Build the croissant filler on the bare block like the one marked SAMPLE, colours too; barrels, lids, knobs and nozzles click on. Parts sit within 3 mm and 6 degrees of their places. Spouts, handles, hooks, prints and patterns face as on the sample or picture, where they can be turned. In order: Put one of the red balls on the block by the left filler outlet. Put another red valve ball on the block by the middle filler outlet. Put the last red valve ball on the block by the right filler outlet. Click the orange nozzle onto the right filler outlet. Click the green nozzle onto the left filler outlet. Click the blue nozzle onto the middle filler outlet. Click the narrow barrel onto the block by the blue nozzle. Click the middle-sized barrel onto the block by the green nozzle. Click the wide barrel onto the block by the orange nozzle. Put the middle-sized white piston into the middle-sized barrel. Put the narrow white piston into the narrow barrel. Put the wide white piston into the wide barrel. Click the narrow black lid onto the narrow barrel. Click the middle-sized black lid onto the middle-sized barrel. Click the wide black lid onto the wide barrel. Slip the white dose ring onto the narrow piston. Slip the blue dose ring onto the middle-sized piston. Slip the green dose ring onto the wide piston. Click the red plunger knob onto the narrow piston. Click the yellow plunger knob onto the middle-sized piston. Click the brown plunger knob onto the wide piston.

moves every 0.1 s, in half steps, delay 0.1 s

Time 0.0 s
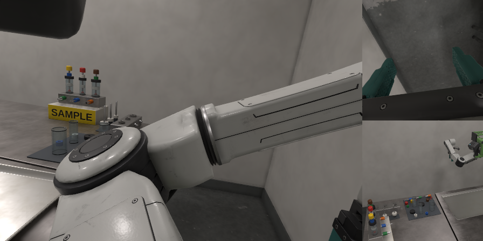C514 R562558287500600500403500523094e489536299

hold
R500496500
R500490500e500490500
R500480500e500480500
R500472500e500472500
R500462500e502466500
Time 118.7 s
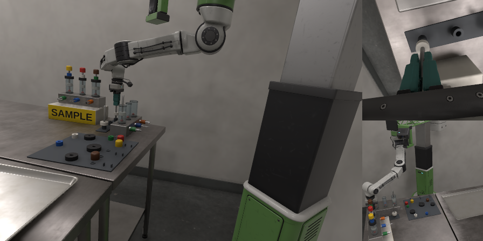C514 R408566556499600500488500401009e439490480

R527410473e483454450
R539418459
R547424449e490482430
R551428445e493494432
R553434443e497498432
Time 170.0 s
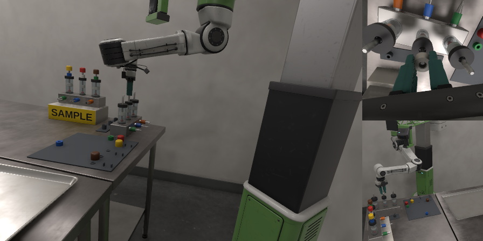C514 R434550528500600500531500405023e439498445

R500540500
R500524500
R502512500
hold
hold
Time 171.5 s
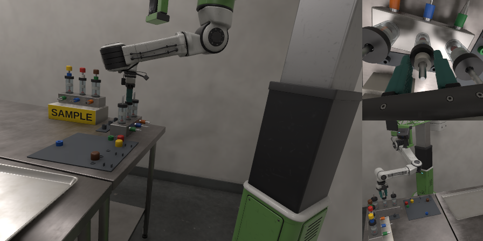C514 R434556528500600500531500405037e440501445

R500466500
R500444498
R500426498
R494424494e488452498
R488436486e492458490
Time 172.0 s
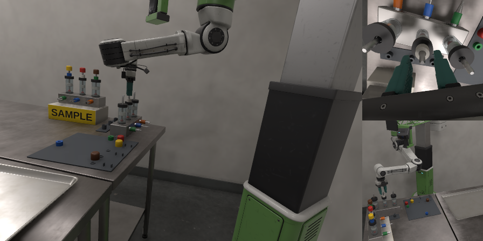C514 R434543527500600500531500405037e438493445

R475464469
R461492455
R451520443
R445534437
R441542433e517512448
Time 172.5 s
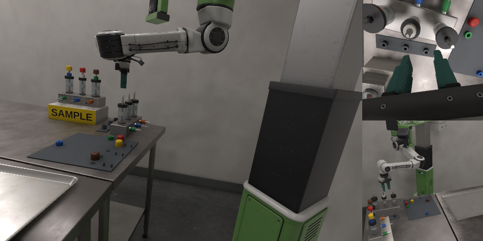C514 R424539517500600500531500405037e440492435

R438546429e519512448
R438546427e519512454
R438546427
R440548425
R444550423
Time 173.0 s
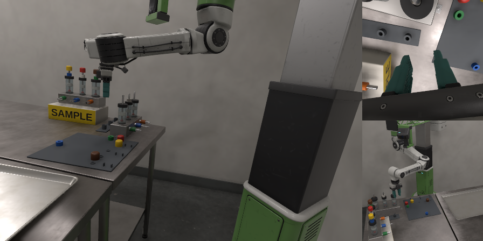C514 R408552498500600500531500405037e446496423

R450548421e521512464
R454548417
R458548413
R464550413
R468552413
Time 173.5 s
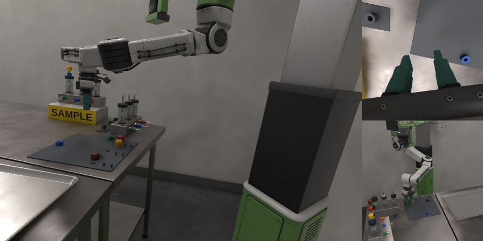C514 R395565476500600500531500405037e452501414

R470552411e521514476
R470550413e516510480
R472548415
R476542427
R479532440
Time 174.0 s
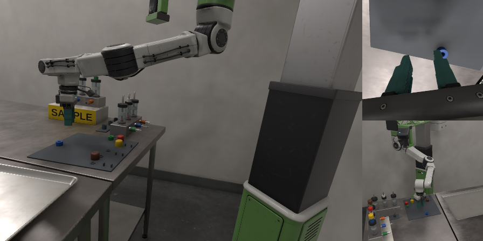C514 R387579453500600500531500405037e456505410

R485522460
R491514476
R496506488
hold
hold
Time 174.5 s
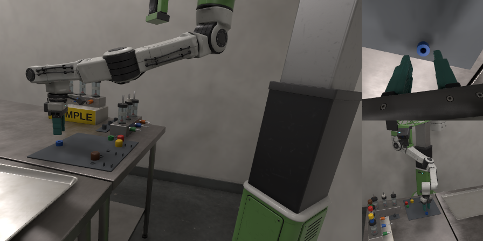C514 R385583445500600500531500405037e457506409

hold
hold
R500514500
R500530500
R500548502
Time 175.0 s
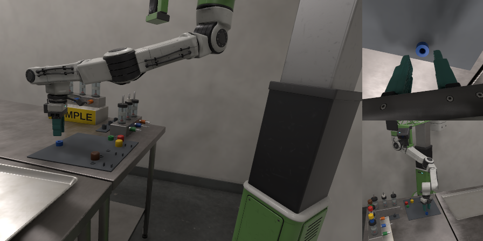C514 R385586445500600500531500405037e457508411

R502554500
R502546500
R500528500
R500512500
R500504500
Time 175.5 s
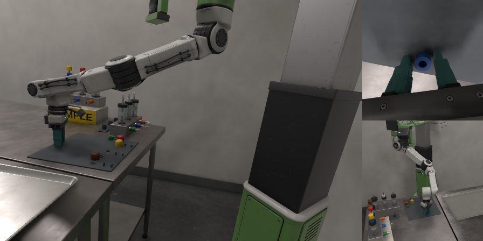C514 R385596445500600500531500405037e457513414

hold
hold
hold
R500498500500500500481
hold
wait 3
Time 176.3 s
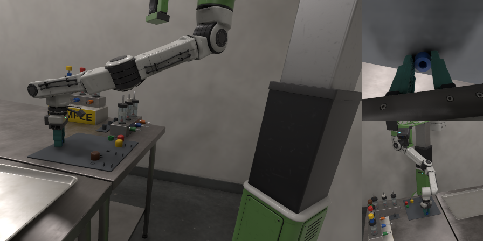C514 R385596445500600500531500405025e457513414

hold
R502492500e498490494
R502478500
R502452502500500500490
R508428512
